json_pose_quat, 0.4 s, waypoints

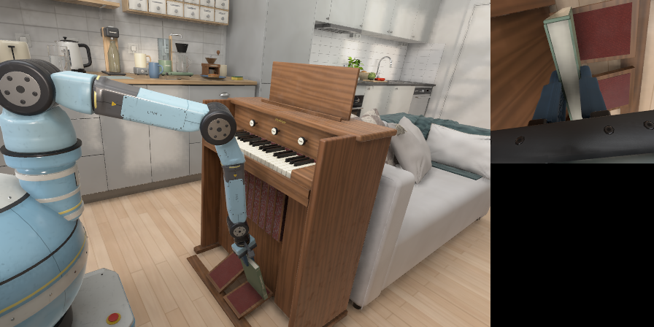R 818 -151 265, 33 0 -94, -94 0 -33, 21. Camera 178 -933 1106, 56 75 -35, 82 -57 7
{"arm": {"position": [0.818, -0.151, 0.265], "rotation": [0.119, -0.695, 0.698, -0.120], "gripper": 0.021}}

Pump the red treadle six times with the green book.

{"arm": {"position": [0.824, -0.150, 0.252], "rotation": [0.121, -0.696, 0.698, -0.120], "gripper": 0.000}}
